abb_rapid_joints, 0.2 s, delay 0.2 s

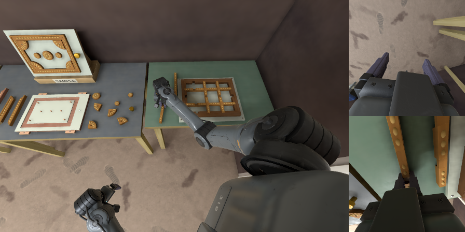R joints 18 6 17 74 11 -93 36, 511 -415 834, 0 0 -100, -90 -44 0, 17. L joints 1 0 -12 95 2 -96 10, 431 168 827, 0 0 -100, 0 -100 0, 94. Torso joints 525. Base. Head -58 64. Camera 193 -52 1637, 24 -37 -90, -84 -54 0
T_ROB_R: MoveAbsJ [17.9,6.1,16.8,73.8,10.5,-92.9,35.7], vmax, fine, tool0;
T_ROB_R: g_MoveTo 16.9;
T_ROB_L: MoveAbsJ [0.9,0.1,-11.9,95.0,2.4,-95.9,9.6], vmax, fine, tool0;
T_ROB_L: g_MoveTo 94.0;
Set_torso [525.1];
Set_base [0.0,0.0,0.0];
Set_head [-57.6,63.9];

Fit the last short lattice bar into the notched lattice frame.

T_ROB_R: MoveAbsJ [17.6,6.4,16.5,76.4,10.7,-95.4,35.8], vmax, fine, tool0;
T_ROB_R: g_MoveTo 0.0;
Set_base [-0.1,0.1,0.0];
